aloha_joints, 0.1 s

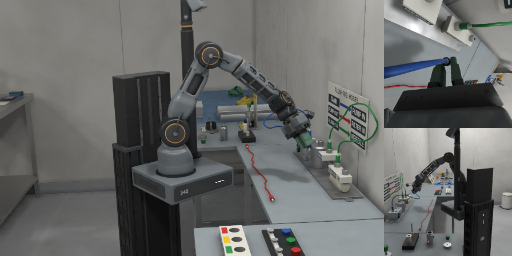R joints -60 20 111 -55 34 7, 384 385 156, 60 12 -79, 79 7 61, 14. Torso joints 506. Base. Camera 1571 -1023 665, -78 58 -23, 60 80 -4
[-1.043, 0.355, 1.941, -0.964, 0.594, 0.116, 0.15, 0.506, 0.000, 0.000, 0.000]

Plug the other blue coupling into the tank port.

[-1.111, 0.355, 1.907, -0.907, 0.565, 0.254, 0.00, 0.506, 0.000, 0.000, 0.000]
